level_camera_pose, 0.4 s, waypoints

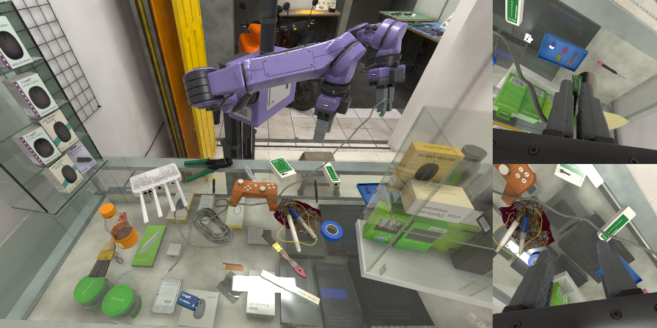R 217 368 543, 0 100 0, 54 0 84, 50. L 446 356 665, 12 91 -40, 95 0 30, 10. Base. Camera 1608, 0 67 74, 100 1 0
R554592386500600500554500584050 L611589416512591460595500530010 B500500500

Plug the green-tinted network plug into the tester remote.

R553592386500600500554500584050 L610588417513591460595500530000 B507500483
